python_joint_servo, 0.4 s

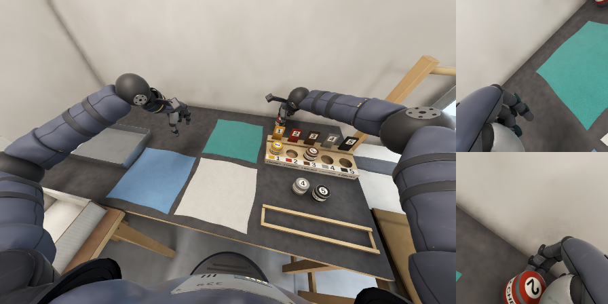R joints 92 23 -114 56 -110 45 -122, 763 -206 911, 5 -1 -100, 99 -15 5, 39, tips 15 19 124, 24 73 125, 6 73 125, -10 40 59, -21 40 53. L joints 66 55 -56 113 63 -77 33, 551 215 1013, 0 0 -100, -95 32 0, 34, tips 15 -13 125, 15 -81 125, 6 -44 74, -10 -40 66, -22 -39 59. Torso joints 685. Base. Head 5 50. Camera 127 7 1392, 64 6 -77, 9 -100 0
right.servo_j([1.608, 0.404, -1.982, 0.981, -1.923, 0.780, -2.131])
right.gripper.move(0.039)
right.move_thumb(0.015, 0.019, 0.124)
right.move_index(0.024, 0.073, 0.125)
right.move_middle(0.006, 0.073, 0.125)
right.move_ring(-0.010, 0.040, 0.059)
right.move_little(-0.021, 0.040, 0.053)
left.servo_j([1.160, 0.960, -0.980, 1.965, 1.092, -1.338, 0.579])
left.gripper.move(0.034)
left.move_thumb(0.015, -0.013, 0.125)
left.move_index(0.015, -0.081, 0.125)
left.move_middle(0.006, -0.044, 0.074)
left.move_ring(-0.010, -0.040, 0.066)
left.move_little(-0.022, -0.039, 0.059)
torso.move(0.685)
base.move(0.000, 0.000, 0.000)
head.move(0.086, 0.871)

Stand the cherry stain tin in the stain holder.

right.servo_j([1.679, 0.428, -1.956, 1.021, -1.877, 0.842, -2.182])
right.gripper.move(0.024)
right.move_thumb(0.016, 0.039, 0.120)
right.move_index(0.023, 0.062, 0.123)
right.move_middle(0.006, 0.063, 0.122)
right.move_ring(-0.010, 0.040, 0.057)
right.move_little(-0.021, 0.041, 0.052)
left.servo_j([1.160, 0.960, -0.980, 1.966, 1.092, -1.338, 0.579])
left.move_little(-0.021, -0.039, 0.059)
head.move(0.088, 0.872)
